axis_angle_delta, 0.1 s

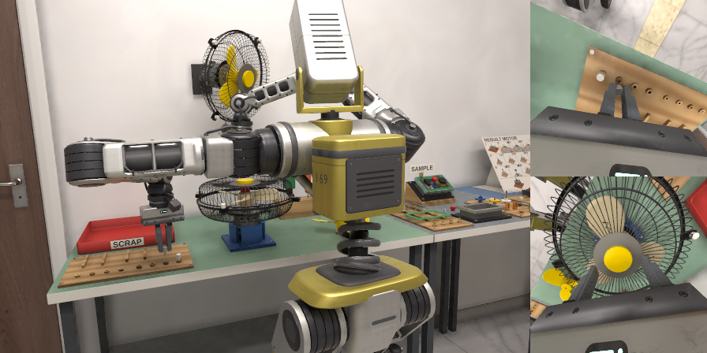R 409 91 245, 0 0 -100, 66 76 0, 75. L 321 366 59, 0 0 -100, -7 100 0, 12. Base. Camera -714 473 407, 92 -37 -16, -38 -92 -4

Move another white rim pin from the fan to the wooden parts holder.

right position: 0.0 0.0 -0.5; gripper: 7.2
left position: 0.0 0.1 -0.6; gripper: 0.0
base: 0.0 0.0 0.0
